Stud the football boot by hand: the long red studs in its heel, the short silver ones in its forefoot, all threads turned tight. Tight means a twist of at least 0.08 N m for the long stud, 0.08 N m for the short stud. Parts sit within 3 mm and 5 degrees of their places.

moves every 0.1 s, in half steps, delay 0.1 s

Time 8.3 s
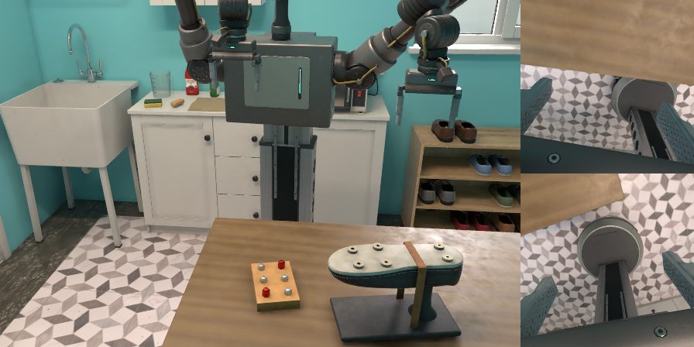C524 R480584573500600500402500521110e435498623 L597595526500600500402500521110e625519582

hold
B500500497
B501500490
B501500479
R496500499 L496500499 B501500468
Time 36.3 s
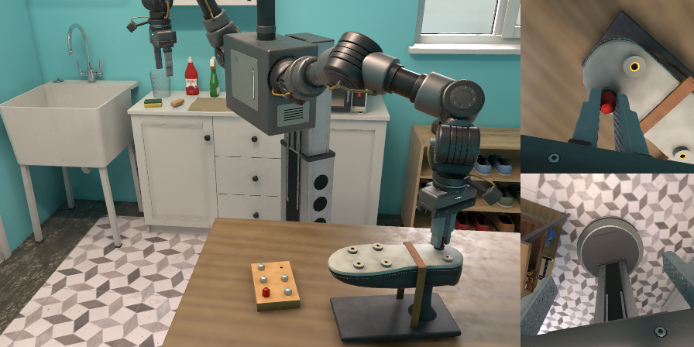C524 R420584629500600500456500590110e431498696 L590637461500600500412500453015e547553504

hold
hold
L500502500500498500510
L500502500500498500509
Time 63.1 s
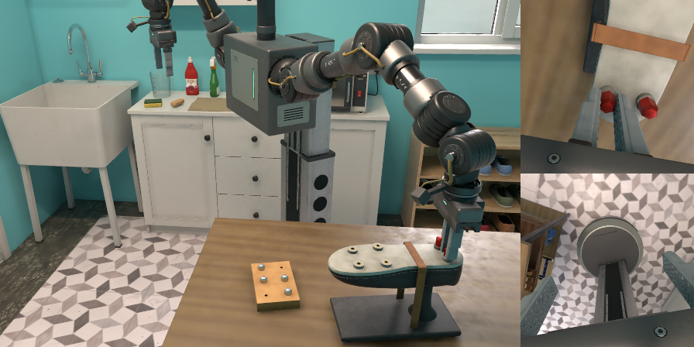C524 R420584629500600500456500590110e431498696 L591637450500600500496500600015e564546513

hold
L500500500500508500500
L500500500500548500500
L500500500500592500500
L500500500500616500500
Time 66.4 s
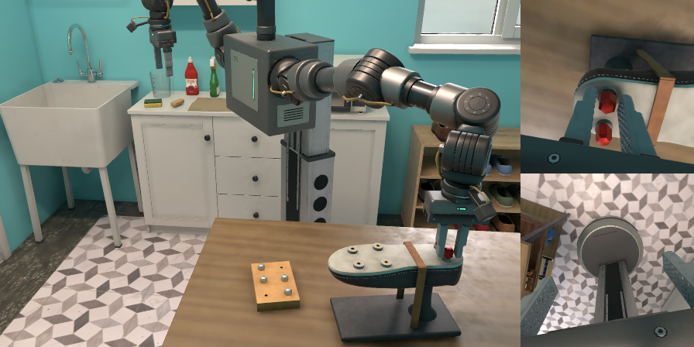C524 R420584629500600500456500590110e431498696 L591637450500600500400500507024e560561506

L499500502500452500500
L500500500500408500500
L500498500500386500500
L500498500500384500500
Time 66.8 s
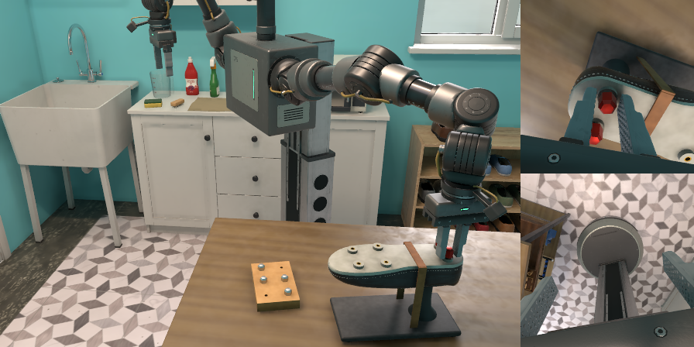C524 R420584629500600500456500590110e431498696 L591637450500600500404500473024e559559506

L499500502500382500500
L499500502501382498500
L500498500501384498500
L500498500498384499500
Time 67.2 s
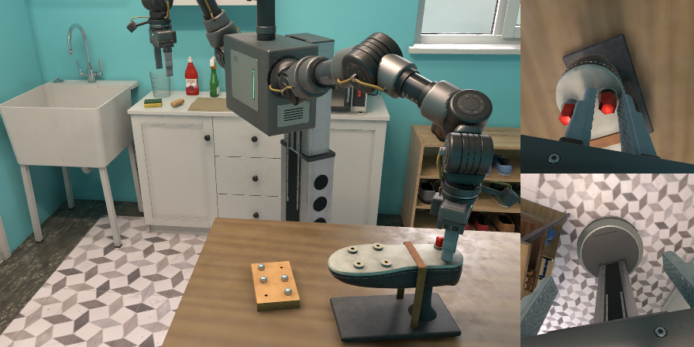C524 R420584629500600500456500590110e431498696 L591637450500600500450500413024e558553508

L500498500498384499500
L500498500500384500500
L500500500500382500500
L500500500501384498500
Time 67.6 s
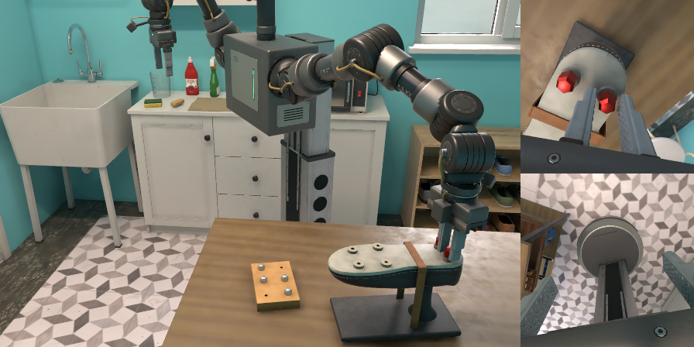C524 R420584629500600500456500590110e431498696 L591637450500600500544500410024e559548510

L500498500501384498500
L500498500500382500500
L499500502500382500500
L499500502501384498500
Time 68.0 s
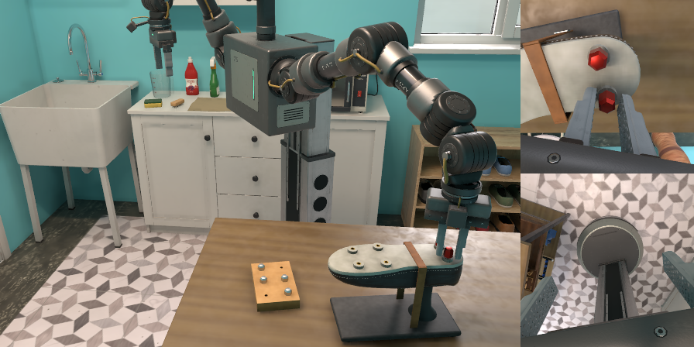C524 R420584629500600500456500590110e431498696 L591637450500600500597501476024e561546512

L500500500501384498500
L500500500501384498500
L500500500500384500500
L500498500500382500500
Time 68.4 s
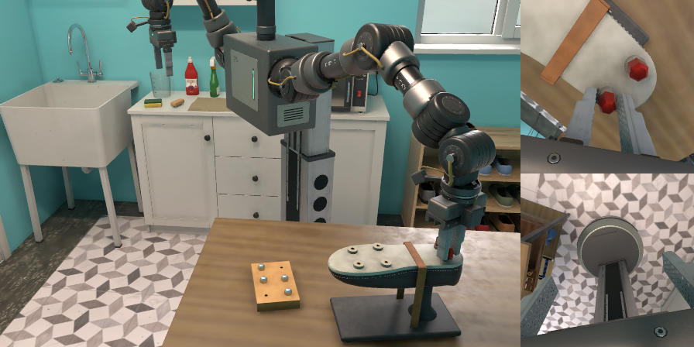C524 R420584629500600500456500590110e431498696 L591637450500600500581500559024e564547513

L502498501501382498500
L499500502501384498500
L500500500500384500500
L500500500500390500486
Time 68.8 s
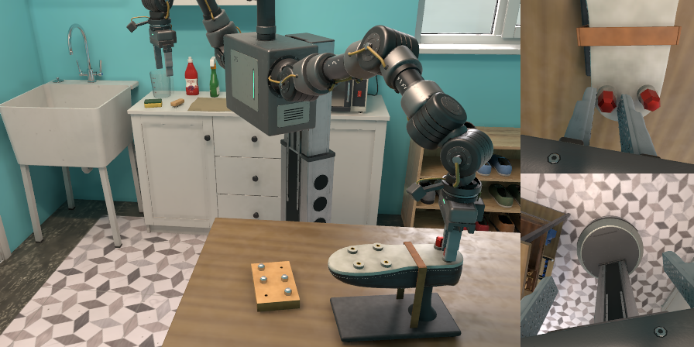C524 R420584629500600500456500590110e431498696 L591637450500600500518500598024e568550514

L499500502500432500500
L499500502
hold
L502498501502508501500
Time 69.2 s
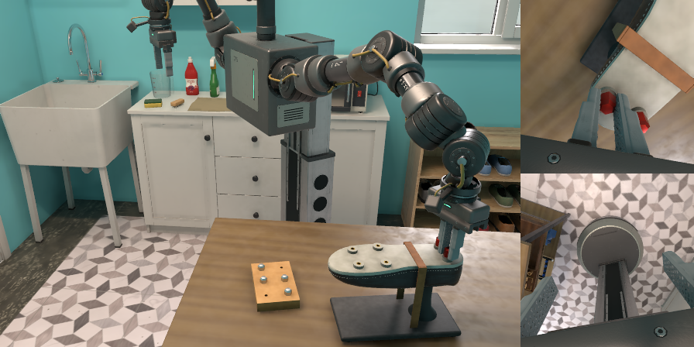C524 R420584629500600500456500590110e431498696 L591637450500600500456500590015e569553513

L500498500500550500500
L500498500501594498495
L500500500500616500504
L502500501500620500500
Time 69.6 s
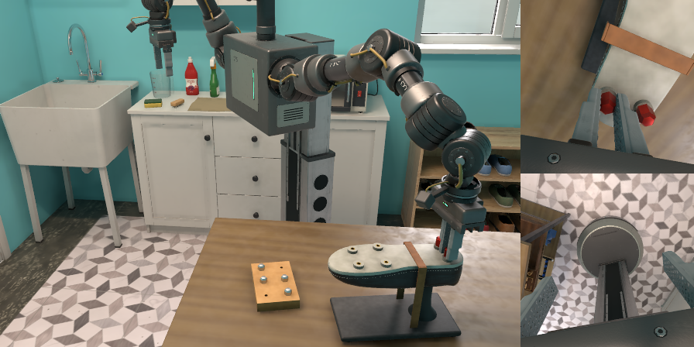C524 R420584629500600500456500590110e431498696 L591637450500600500490500599015e568551513

L502500501500620500500
L502500501500620500500
L500500500498620499500
L500500500498620499500
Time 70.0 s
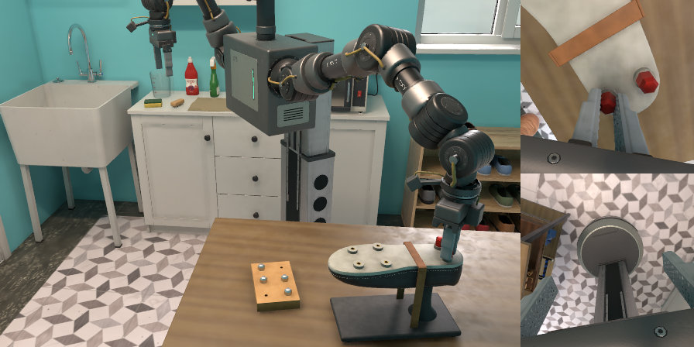C524 R420584629500600500456500590110e431498696 L591637450500600501571500570015e565547513

L500500500500620500500
L500500500500618500500
L500500500500618500500
L500500500500620500500
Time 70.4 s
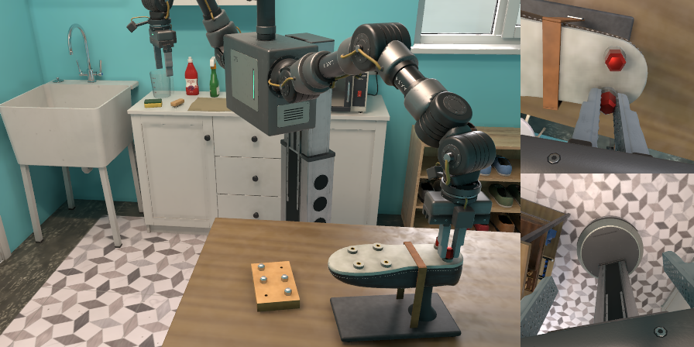C524 R420584629500600500455500590110e431498696 L591637450500600500599500489015e562546513

L500500500500620500500
L500500500500620500500
L500500500500620500500
L500500500500618500500
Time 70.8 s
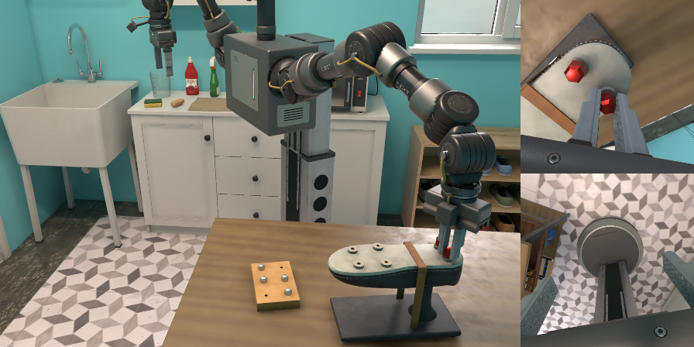C524 R420584629500600500456500590110e431498696 L591637450500600500563500422015e559547511

L498500499500620500500
L498500499500620500500
L498500499500620500500
L500500500500620500500
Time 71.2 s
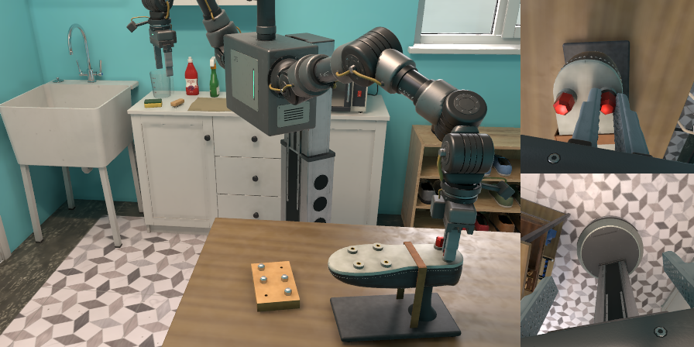C524 R420584629500600500456500590110e431498696 L591637450500600500468500405015e557551508

L499500502500620500500
L499500502500620500500
L499500502500620500500
L499500502500612500500
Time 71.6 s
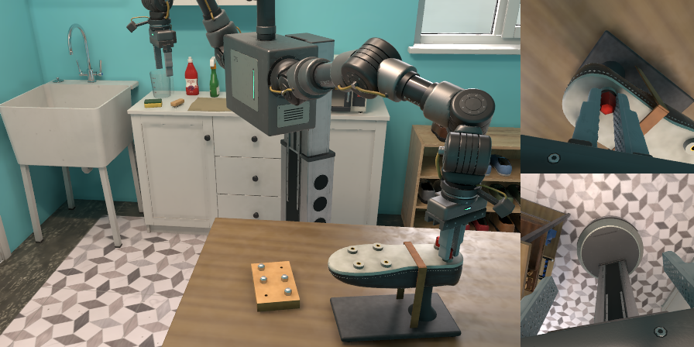C524 R420584629500600500456500590110e431498696 L591637450500600500406500465015e558557506

L499500502500570500500
L499500502500526500500
hold
hold
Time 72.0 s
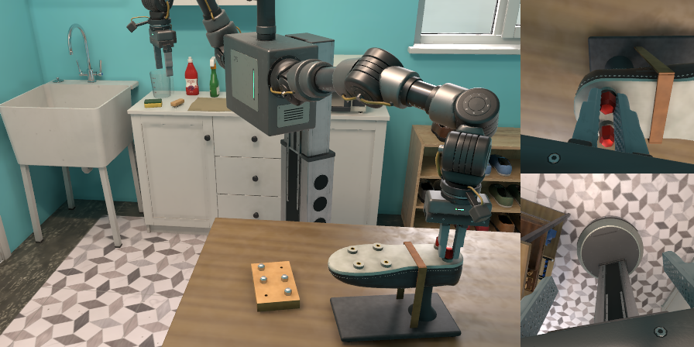C524 R420584629500600500456500590110e431498696 L591637450500600500402500518015e559561506

L499500502502498501510
L499500502500500500509
L499500502500500500500
hold
